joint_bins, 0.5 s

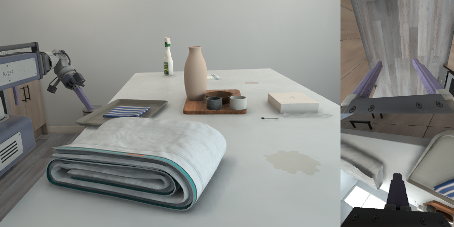R joints 8 18 18 -42 -110 78, 382 -367 90, -42 -57 -70, 90 -20 -38, 0. L joints 0 158 184 0 -90 0, 793 170 18, 0 0 -100, 0 100 0, 80. Torso joints 682. Camera -729 -712 377, 96 5 -28, 4 -100 -4

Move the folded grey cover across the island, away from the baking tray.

146 118 118 145 115 164 0 128 128 128 128 128 128 255 128
